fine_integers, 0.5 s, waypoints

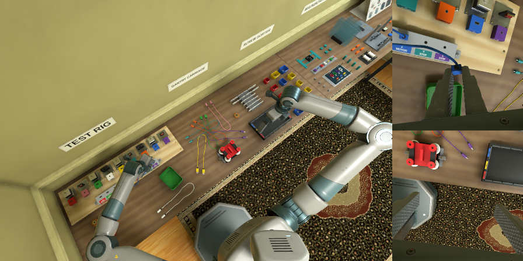R 439 -460 403, 0 0 -100, 0 -100 0, 128. L 701 165 160, 21 -32 -92, 38 -84 38, 16. Base. Camera 297 123 1353, 32 -23 -92, -58 -81 0
43881,-45965,40334,31404,35,-66,12800,70137,16461,16028,27017,6005,1908,1573,0,0,0

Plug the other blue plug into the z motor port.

43869,-46062,40286,31421,34,-56,12800,81065,9374,12735,29787,538,9002,0,0,-12,-6
